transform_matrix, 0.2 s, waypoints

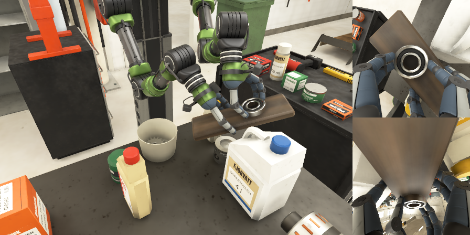R 725 -90 1151, 30 60 -74, -89 46 1, 93, tips 0 -58 146, 12 53 147, -12 53 147. L 756 -32 1200, 37 40 -83, 32 -90 -29, 64, tips 0 41 145, 12 -41 146, -12 -40 146. Camera 1165 -509 1601, -70 37 -61, 48 88 -1
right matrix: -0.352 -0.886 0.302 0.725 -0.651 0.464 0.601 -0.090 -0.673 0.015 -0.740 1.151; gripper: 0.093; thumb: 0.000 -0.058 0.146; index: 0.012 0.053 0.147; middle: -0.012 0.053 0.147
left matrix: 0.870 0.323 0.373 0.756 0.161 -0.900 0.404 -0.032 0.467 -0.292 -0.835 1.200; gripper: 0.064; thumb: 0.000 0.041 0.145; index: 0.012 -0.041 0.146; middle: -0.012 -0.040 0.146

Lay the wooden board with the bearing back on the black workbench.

right matrix: -0.348 -0.886 0.306 0.723 -0.650 0.463 0.602 -0.092 -0.675 0.011 -0.737 1.153; gripper: 0.079; thumb: 0.000 -0.022 0.144; index: 0.012 0.027 0.145; middle: -0.012 0.017 0.142
left matrix: 0.869 0.320 0.378 0.754 0.158 -0.902 0.402 -0.033 0.470 -0.289 -0.834 1.202; gripper: 0.049; thumb: 0.000 0.024 0.142; index: 0.012 -0.027 0.145; middle: -0.012 -0.028 0.145
